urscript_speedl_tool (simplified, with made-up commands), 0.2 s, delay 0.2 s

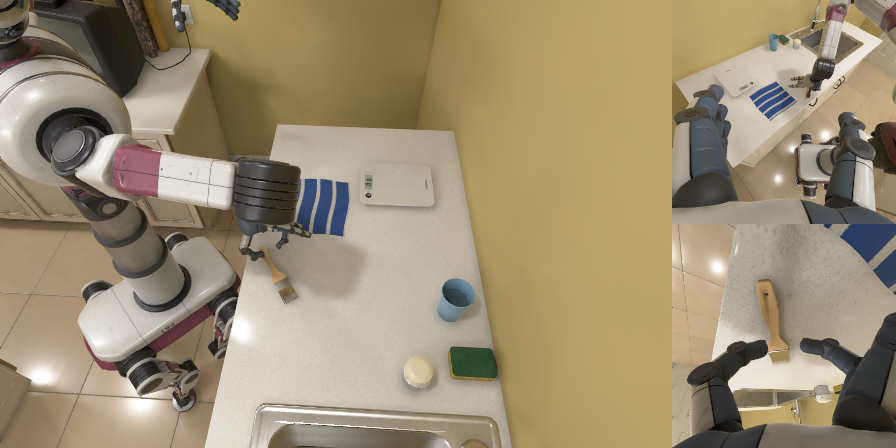R -167 885 586, 24 93 -28, 85 -7 52, 33, tips 0 -26 129, 23 103 129, 0 25 131, -23 103 129. L -312 478 1005, 56 50 -66, -75 -3 -66, 126, tips 0 76 145, 23 -74 147, 0 -74 147, -23 -74 147. Camera 1834, 0 79 61, 100 0 0

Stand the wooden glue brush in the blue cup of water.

right: speedl(in_tool([0.005, -0.013, 0.014, 0.00, 0.00, 0.00]), a=5)
right: rq_move(188)
right: set_thumb([0.000, 0.000, 0.000])
right: set_index([0.000, 0.000, 0.000])
right: set_middle([0.000, 0.000, 0.000])
right: set_ring([0.000, 0.000, 0.000])
left: speedl(in_tool([0.000, 0.000, 0.000, 0.00, 0.00, 0.00]), a=5)
left: rq_move(0)
left: set_thumb([0.000, 0.000, 0.000])
left: set_index([0.000, 0.000, 0.000])
left: set_middle([0.000, 0.000, 0.000])
left: set_ring([0.000, 0.000, 0.000])
